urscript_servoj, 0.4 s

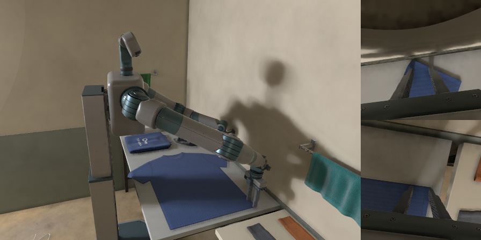R joints 71 36 -107 67 -94 59 -150, 671 -336 17, 0 0 -100, 7 -100 0, 46. L joints 55 16 -69 58 49 -73 44, 744 151 17, 17 2 -98, 7 -100 0, 45. Torso joints 848. Base. Camera -20 -1238 900, 27 89 -36, 96 -28 2
servoj([1.2392, 0.6326, -1.8594, 1.1623, -1.6445, 1.0226, -2.6222]) # right
rq_move(164) # right
servoj([0.9565, 0.2852, -1.2044, 1.0133, 0.8563, -1.2674, 0.7744]) # left
rq_move(165) # left
set_torso([0.848])
set_base([0.000, 0.000, 0.0000])

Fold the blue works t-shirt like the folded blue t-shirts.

servoj([1.2269, 0.6221, -1.8566, 1.1362, -1.6391, 1.0158, -2.6380]) # right
rq_move(170) # right
servoj([0.9551, 0.2787, -1.2043, 0.9975, 0.8559, -1.2592, 0.7671]) # left
